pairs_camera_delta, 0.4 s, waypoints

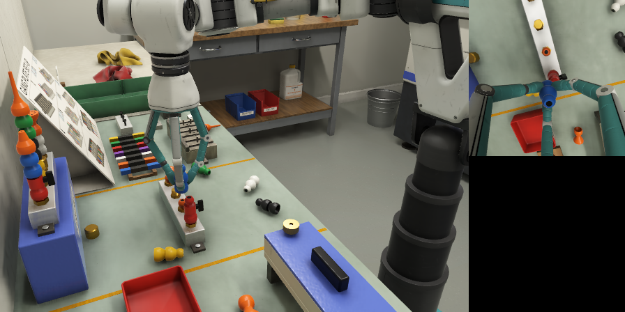R -98 46 725, 1 88 47, 92 18 -35, 13, tips 0 -11 197, 12 7 198, -11 7 198. Base. Camera 510, -1 -88 -47

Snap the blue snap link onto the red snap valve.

position x=+14 y=+1 z=+1 rotation rx=+0.2 ry=+0.2 rz=-0.4 grip=+11 thumb thumb_x=+0 thumb_y=+23 thumb_z=-9 index index_x=-31 index_y=-18 index_z=-15 middle middle_x=+31 middle_y=-18 middle_z=-15 | base forward=+0 left=+0 turn_left=+0.0
